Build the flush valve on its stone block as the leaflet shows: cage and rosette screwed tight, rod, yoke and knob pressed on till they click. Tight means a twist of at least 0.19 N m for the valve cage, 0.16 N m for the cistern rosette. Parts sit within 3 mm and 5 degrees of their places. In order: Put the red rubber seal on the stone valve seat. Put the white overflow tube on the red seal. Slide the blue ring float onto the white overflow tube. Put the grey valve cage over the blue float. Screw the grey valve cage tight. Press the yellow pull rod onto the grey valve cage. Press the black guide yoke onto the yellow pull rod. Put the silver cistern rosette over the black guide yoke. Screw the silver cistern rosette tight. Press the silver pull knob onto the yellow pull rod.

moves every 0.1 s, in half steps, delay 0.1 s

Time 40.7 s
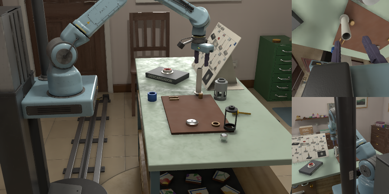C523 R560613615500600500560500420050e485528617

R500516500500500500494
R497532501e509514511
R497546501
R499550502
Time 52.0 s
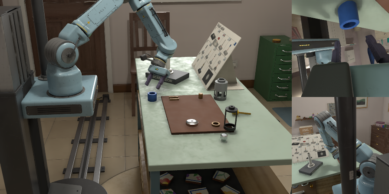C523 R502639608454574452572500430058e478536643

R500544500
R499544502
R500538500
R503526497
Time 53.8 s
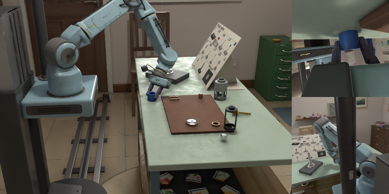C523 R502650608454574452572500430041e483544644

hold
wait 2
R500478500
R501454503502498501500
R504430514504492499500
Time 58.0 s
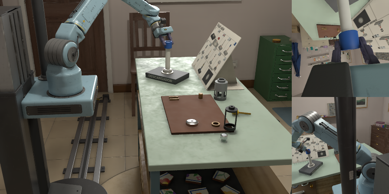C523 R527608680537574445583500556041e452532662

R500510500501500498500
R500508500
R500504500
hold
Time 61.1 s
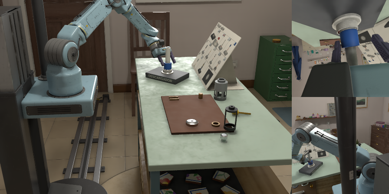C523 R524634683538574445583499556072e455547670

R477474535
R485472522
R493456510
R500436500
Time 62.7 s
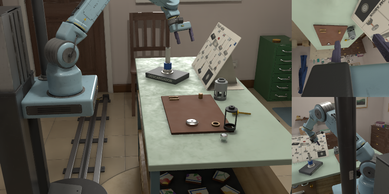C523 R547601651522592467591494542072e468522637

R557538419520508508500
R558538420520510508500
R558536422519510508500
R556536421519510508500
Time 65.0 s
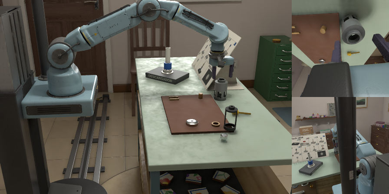C523 R579631605500600500597500522072e503550600

R502536501
R506522500
hold
hold
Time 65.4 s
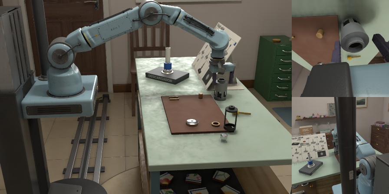C523 R580636605500600500597500522072e505554600

hold
R499500502500500500477
hold
hold
hold
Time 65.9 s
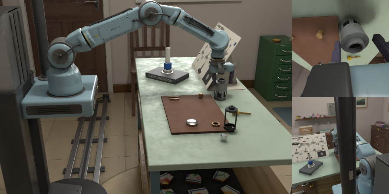C523 R580636605500600500597500522070e505553601

hold
hold
hold
hold
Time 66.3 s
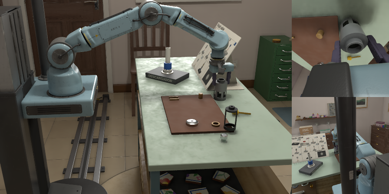C523 R580636605500600500597500522057e505553601

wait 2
R500480500
R499458502
R494432513501494498500
R485416529500488500500
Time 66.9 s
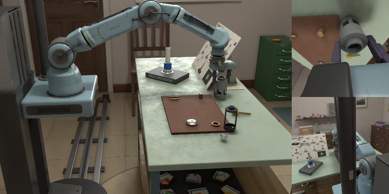C523 R579630605500600500597500523057e503549601

R474418551500482500500
R466426569500478500500
R459438577500474500500
R456446583500472500500
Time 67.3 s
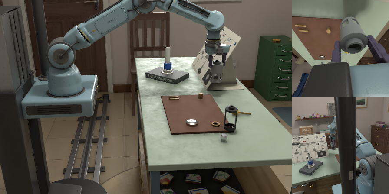C523 R574613617501600500593499537057e495537606

R454454588499470502500
R453460590499468502500
R453464590500468500500
R453464592500468500500
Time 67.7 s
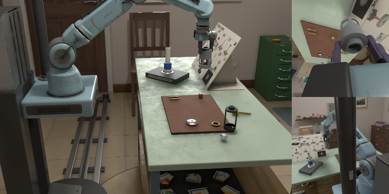C523 R562603639500600500580500560057e488529614

R455466591500470500500
R453468590500470500500
R451466591500468500500e470486541
R453468592500468500500e472492542
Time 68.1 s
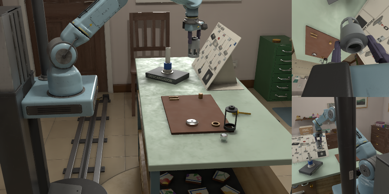C523 R553596656500600500567500575057e481526622

R456472589500470500500e477496539
R458474581502472501500e480500536
R464482568502476501500e487502529
R473490554500482500500
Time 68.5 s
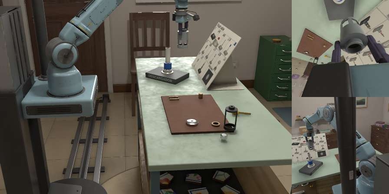C523 R544590675500600500548500588057e477525630

R484498531500490500500
R491504516500494500500
R498506506
hold
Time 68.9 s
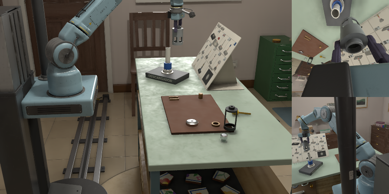C523 R540590681501600500542500591057e476526632

R500500500
hold
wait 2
R483500495
R466500489
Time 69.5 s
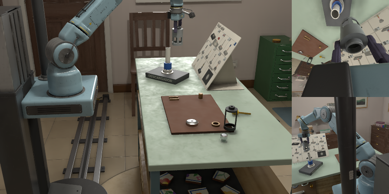C523 R540591681500600500542500591057e476525631

R454498486
R450502485
R459508485
R470516489
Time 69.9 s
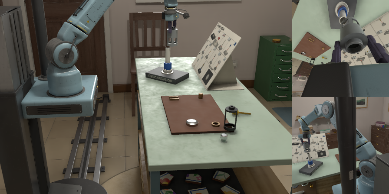C523 R530591678501600500542500591057e469517627

R485532495
R494546498
R500554500
R502556501
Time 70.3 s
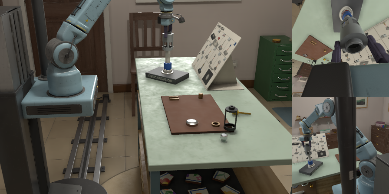C523 R528600677500600500542500591057e470518628

R500556500
R498552499
R500538500
R500524500
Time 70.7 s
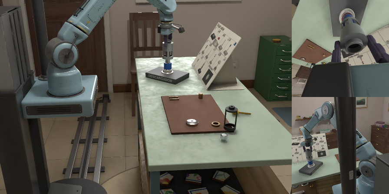C523 R528610677500600500542500591057e473522629

R500512500
hold
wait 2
R500500500
R500504500
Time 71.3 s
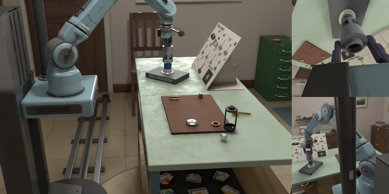C523 R528613677501600500542500591057e474522630

R500508500
R499510502
R500510500
R500510500
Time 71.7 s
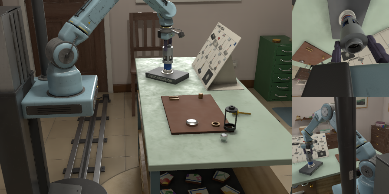C523 R528615677500600500542500591057e474523630

R500510500
R500510500
R500510500
R500512500
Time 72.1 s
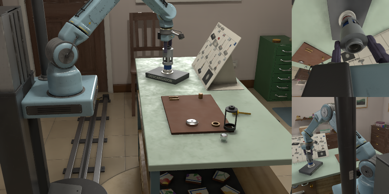C523 R528617677501600500542500591057e475524631

R500512500
R500510500
R500510500
R500510500
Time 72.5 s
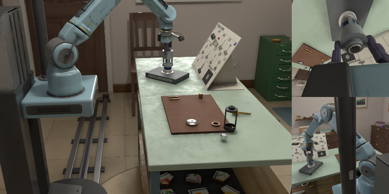C523 R528619677500600500542500591057e476525631

R500510500
R500510500
R500512500
R500512500
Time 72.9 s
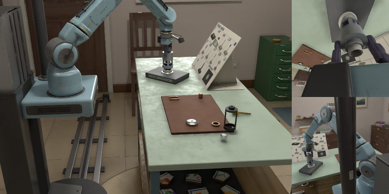C523 R528622677500600500542500591057e477526631

R500510500
R500510500
R500510500
R500510500
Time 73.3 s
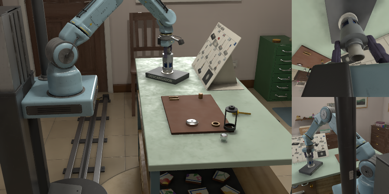C523 R528624677500600500542500591057e477527632

R500512500
R500500500
hold
hold
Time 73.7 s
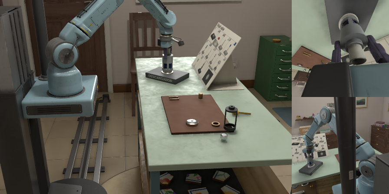C523 R528624677500600500542500591057e477527632

hold
hold
hold
R500496500
R500494500
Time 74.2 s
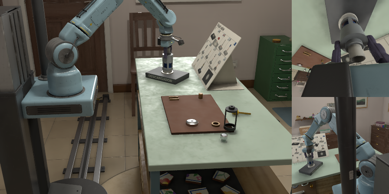C523 R528624677501600500542500591057e477527632

R497494501
hold
R497498501
hold
